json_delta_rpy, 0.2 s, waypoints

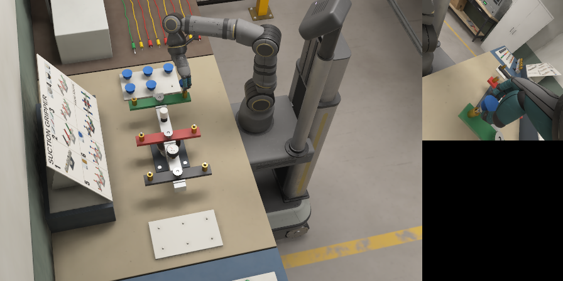R 331 -32 995, 0 1 -100, -3 100 1, 19, tips 12 23 104, 20 54 105, 6 55 104. Base. Camera 602 1211 2491, -17 -54 -82, -97 23 5

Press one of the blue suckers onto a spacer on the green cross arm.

{"arm": {"position": {"x": -1.0, "y": -0.3, "z": -3.1}, "rotation": {"roll": 1.2, "pitch": 0.7, "yaw": 0.0}, "grip": 0.06, "thumb": {"thumb_x": 2.1, "thumb_y": 16.6, "thumb_z": -5.0}, "index": {"index_x": -1.3, "index_y": -9.4, "index_z": -2.8}, "middle": {"middle_x": -0.8, "middle_y": -7.8, "middle_z": -2.9}}, "base": {"forward": 0.0, "left": -0.1, "turn_left": 0.0}}
